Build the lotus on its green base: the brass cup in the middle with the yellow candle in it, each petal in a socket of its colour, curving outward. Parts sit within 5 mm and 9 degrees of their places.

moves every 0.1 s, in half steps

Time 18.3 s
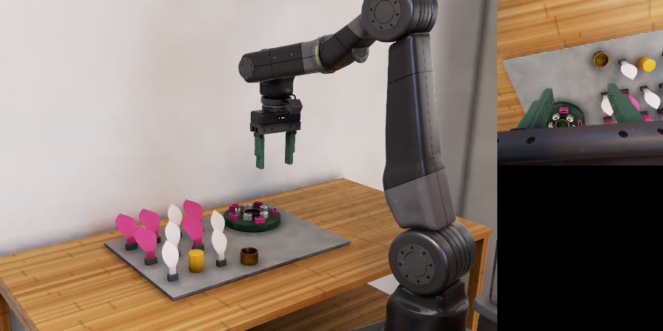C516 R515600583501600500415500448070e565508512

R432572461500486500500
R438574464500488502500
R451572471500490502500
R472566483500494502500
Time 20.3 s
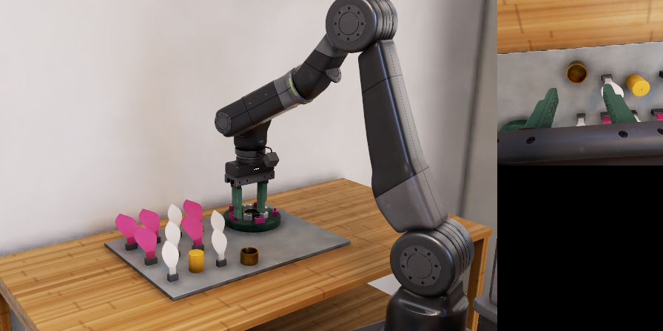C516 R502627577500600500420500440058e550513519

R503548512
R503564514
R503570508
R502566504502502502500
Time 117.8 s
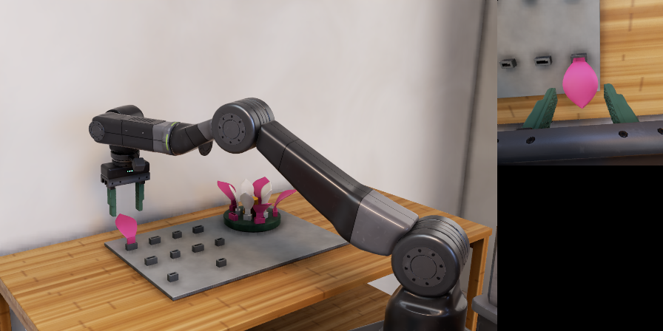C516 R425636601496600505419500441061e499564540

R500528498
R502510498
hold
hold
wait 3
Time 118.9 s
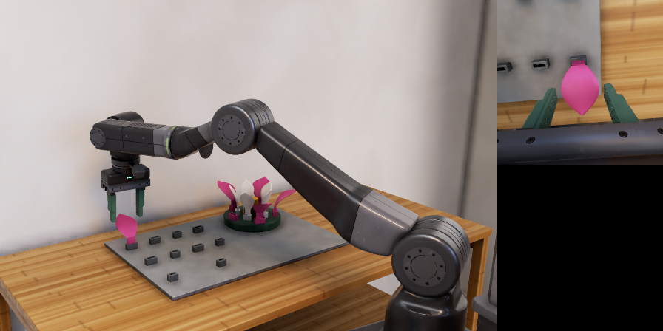C516 R425639601496600505419500441061e499565540

hold
R502502500
R504516500
R504532500
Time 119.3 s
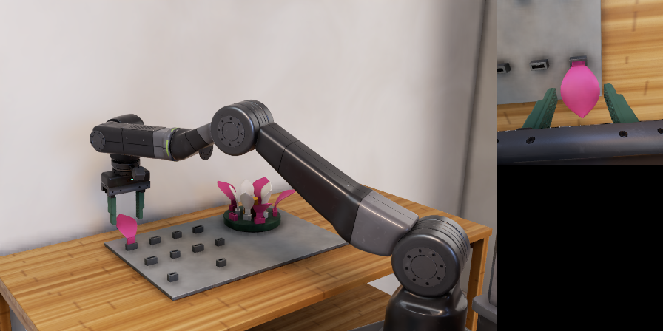C516 R425640601496600505419500441061e498566540

R504534500
R502526500502500500479
R502512500
R502502498
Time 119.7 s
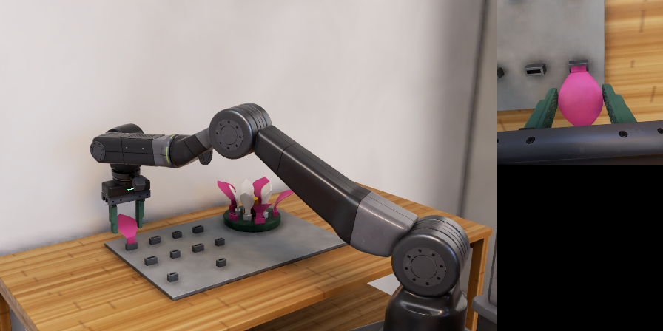C516 R425646601496600506419501441057e498567540

hold
R504494498
R502482498
R504466500
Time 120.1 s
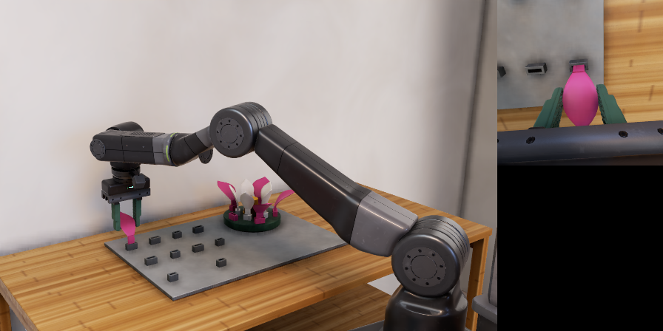C516 R425644601496600506419501441042e498567540

R510442503500494500500
R521424508500488500500
R542420522500470502500
R568430535500452502500
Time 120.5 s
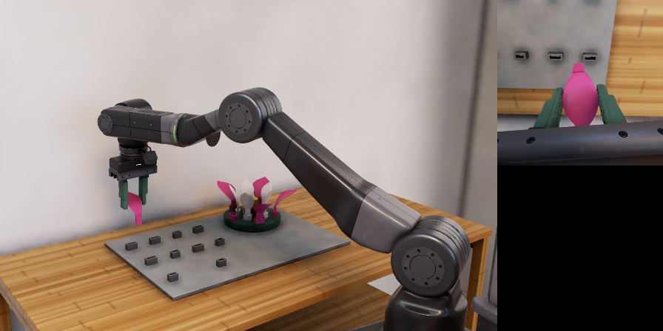C516 R431629605495600505430500429042e502559540

R591446545500438502500
R602464550500430502500
R606480553500424502500
R608490553502422500500
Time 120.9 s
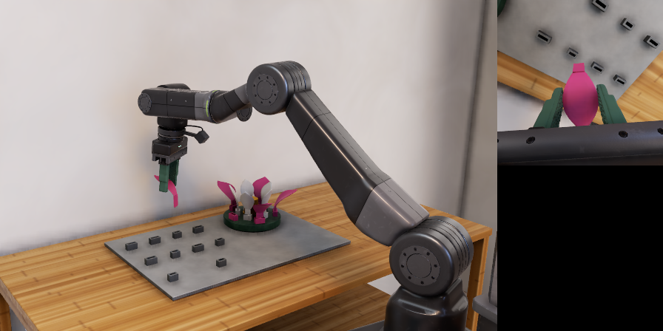C516 R453623616491600502476500403042e516546545

R610496553502422500500
R610498553500424502500
R608504551500426502500
R601506548500428502500
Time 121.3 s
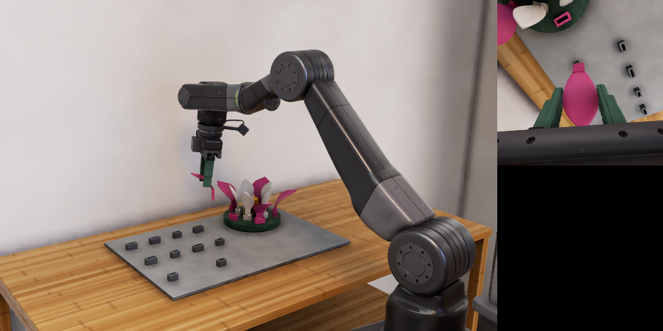C516 R473623626490599498525500403042e528541552

R583512540500440500500
R563516530500454500500
R538520516500472500500
R521520508500488500500
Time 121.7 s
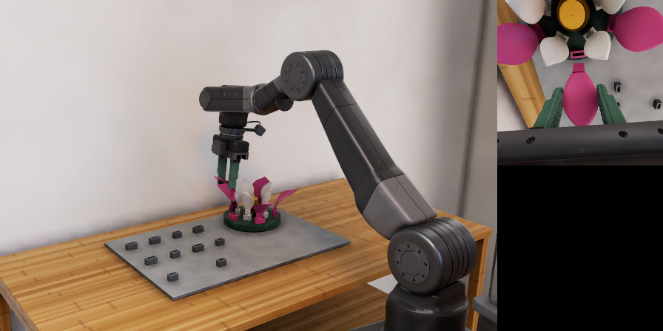C516 R487627633491599493557500418042e534542557

R506512501500496500500
hold
hold
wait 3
R500498498
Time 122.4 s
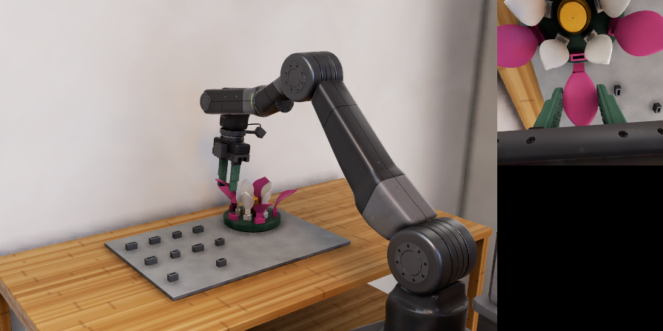C516 R488628633491599493558500419042e534542558

hold
hold
hold
R502514500502500498500
R502530500504500498500
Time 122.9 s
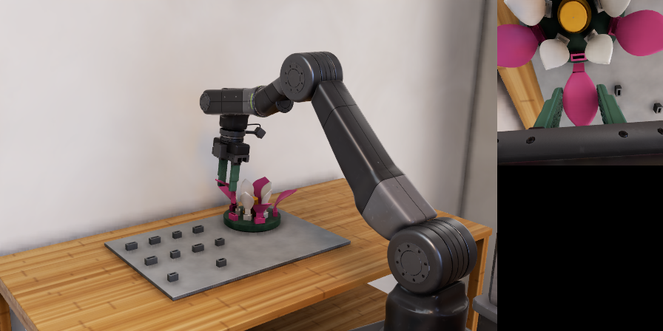C516 R488630633491599494558500419042e533543558

R502534500
R502528498
R502524498
R502518498
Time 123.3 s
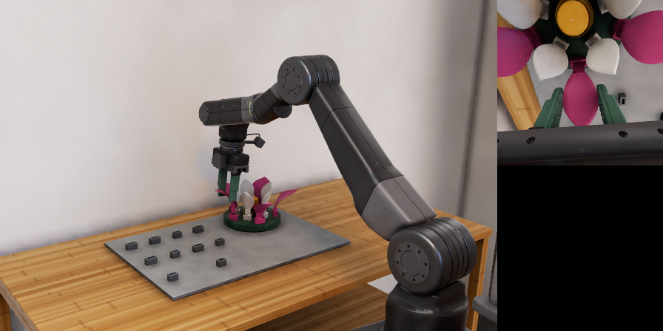C516 R488636633492600495558501419042e532544559

R502516498
R502518500
R502520500
R502520498
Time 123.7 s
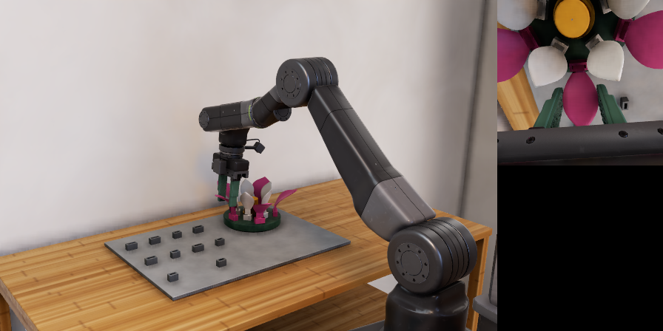C516 R487640633492600495558501419042e531545560

R502514498
hold
hold
R504506500500500500519
hold
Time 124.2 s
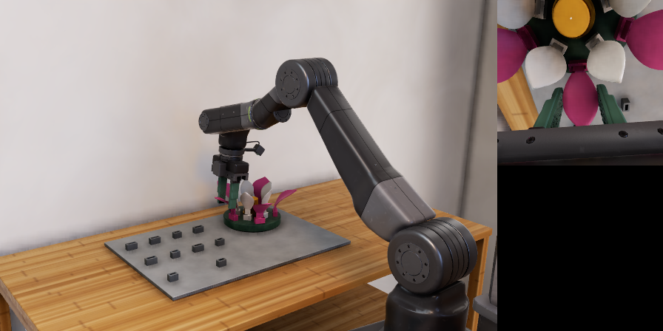C516 R487641633491600495558501419042e531546560

hold
hold
hold
hold
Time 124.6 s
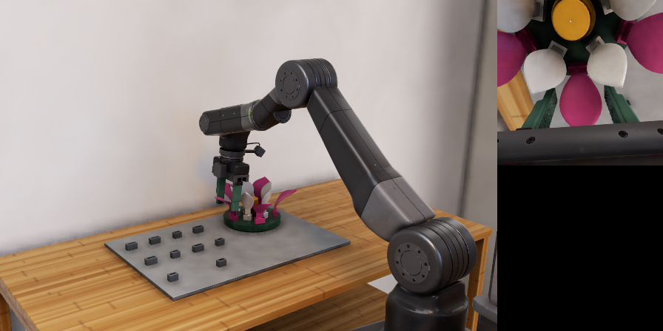C516 R488642633492600495558501419061e531546560

R502488498
R500476500
R500452500
R502426498
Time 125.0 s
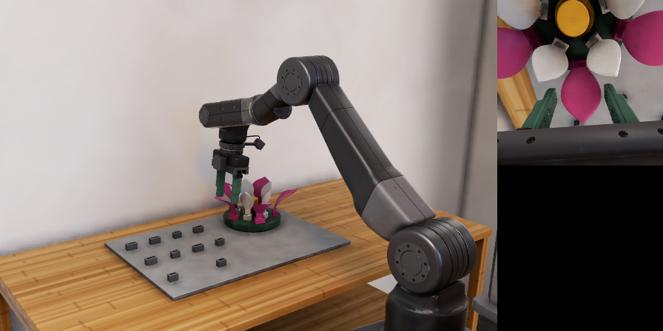C516 R487635633492600495558501419061e532544559

R507410493
R518412484
R539428468500500500519
R563454445
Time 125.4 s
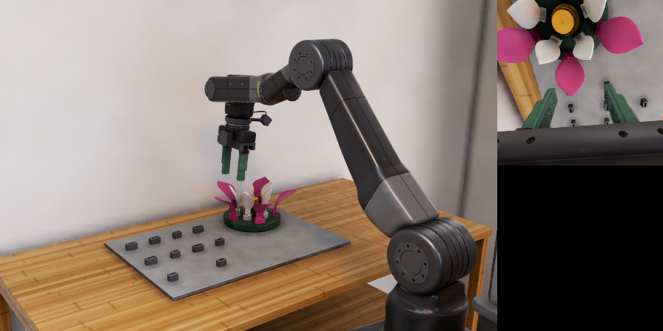C516 R493618628492600495558501419062e537535553

R581472429
R588480422
R590482422
R590484422
